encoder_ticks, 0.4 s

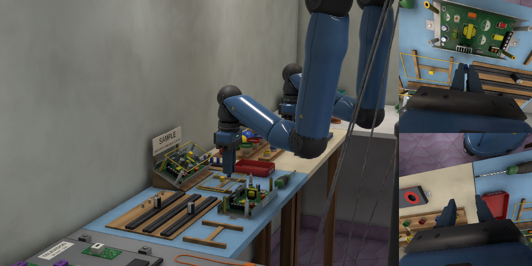R joints 17 -6 120 0 -114 -23, 370 -305 119, 0 0 -100, -9 100 0, 45. L joints -21 1 108 0 -109 26, 415 86 97, 1 0 -100, -8 100 0, 11. Torso joints 750. Base. Camera -392 1637 650, 49 -84 -24, -86 -50 -1
2245,1978,3411,2050,754,1792,45,1806,2065,3272,2045,810,2344,11,750,0,0,2048

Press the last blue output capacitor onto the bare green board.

2245,1978,3411,2050,755,1792,45,1649,2003,3330,2050,809,2504,0,750,0,0,2048
